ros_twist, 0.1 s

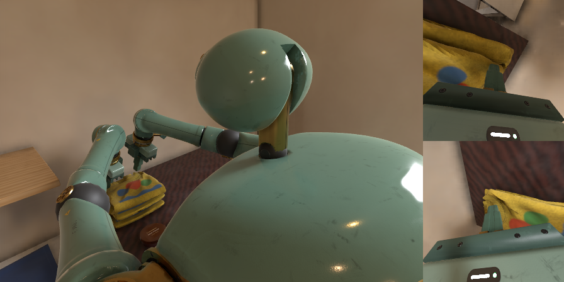R 724 -86 100, 42 10 -90, -88 -22 -43, 0. L 720 37 81, 43 6 -90, 89 13 44, 0. Base. Camera -72 265 487, 69 -64 -35, -70 -72 -6

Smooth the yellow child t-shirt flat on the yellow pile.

right_twist: {linear: {x: 0.000, y: 0.000, z: 0.000}, angular: {x: 0.00, y: 0.00, z: 0.00}}
right_gripper: {position: 0.000}
left_twist: {linear: {x: 0.000, y: 0.000, z: -0.013}, angular: {x: 0.00, y: 0.00, z: 0.00}}
left_gripper: {position: 0.000}
cmd_vel: {linear: {x: 0.000, y: 0.000}, angular: {z: 0.00}}
